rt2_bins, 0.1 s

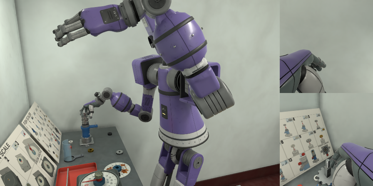R 352 -459 174, 48 22 -85, 41 -91 -1, 25, tips 16 19 107, 17 74 108, 6 45 63, -10 43 56. L 507 246 676, 32 -86 -40, -93 -36 3, 96, tips 15 12 123, 21 -106 124, 4 -106 125, -13 -107 122. Base. Camera 638 832 648, -46 -85 -24, -88 48 -1

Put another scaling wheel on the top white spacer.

0 128 128 134 128 128 128 179 127 126 128 128 129 128 128 128 128 128 128 128 128 128 128 128 128 128 0 128 128 128 128 128 128 128 128 128 128 128 128 128 128 128
